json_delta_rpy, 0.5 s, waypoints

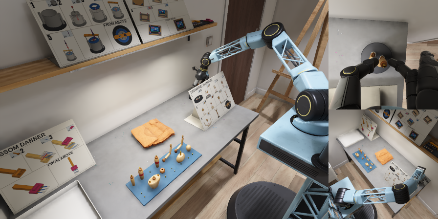R 918 -191 100, 30 -3 -95, 4 -100 5, 24, tips 0 -24 175, 30 106 172, 0 23 178, -30 98 175. Base. Camera -63 919 880, 66 -49 -57, -63 -78 -6

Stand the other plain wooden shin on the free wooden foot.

{"arm": {"position": {"x": -1.4, "y": 9.1, "z": 54.1}, "grip": 0.20, "thumb": {"thumb_x": 0.0, "thumb_y": -3.8, "thumb_z": 0.3}, "index": {"index_x": 0.0, "index_y": 17.6, "index_z": -14.2}, "middle": {"middle_x": 0.0, "middle_y": 3.3, "middle_z": 0.0}, "ring": {"ring_x": 0.0, "ring_y": 26.0, "ring_z": -17.3}}, "base": {"forward": -0.2, "left": 0.0, "turn_left": 0.0}}
